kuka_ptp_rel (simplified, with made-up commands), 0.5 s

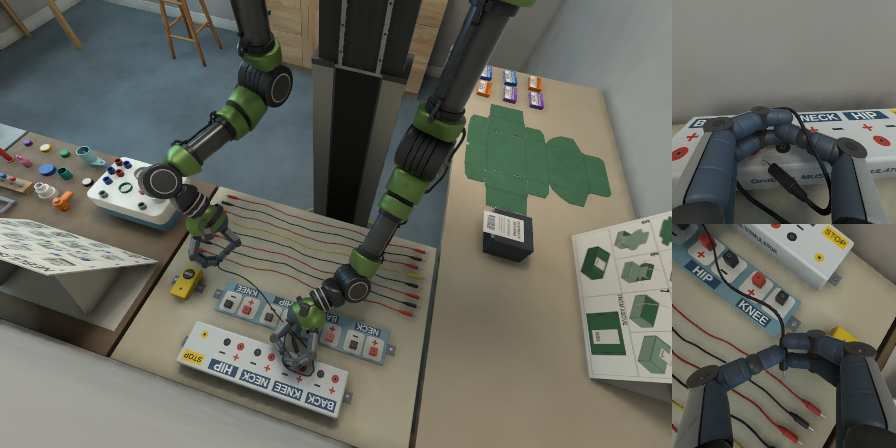R joints 19 -13 99 40 -101 19, 428 -207 86, 50 25 -83, 64 -75 16, 0, tips 0 -9 126, 12 8 130, -12 8 130. L joints -17 6 45 134 -40 -55, 597 36 70, 99 -9 -11, -10 -99 -9, 0, tips 0 -1 126, 12 0 130, -12 -2 130. Torso joints 773. Base. Camera 664 124 810, -52 -10 -85, -28 96 6

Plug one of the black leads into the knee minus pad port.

R: PTP_REL {A1 3.81, A2 -2.93, A3 -2.39, A4 14.14, A5 9.00, A6 -13.17}
R: SET_thumb({thumb_x 0.0, thumb_y 3.1, thumb_z -2.0})
R: SET_index({index_x 0.0, index_y -2.1, index_z -1.9})
R: SET_middle({middle_x 0.0, middle_y -2.9, middle_z -2.0})
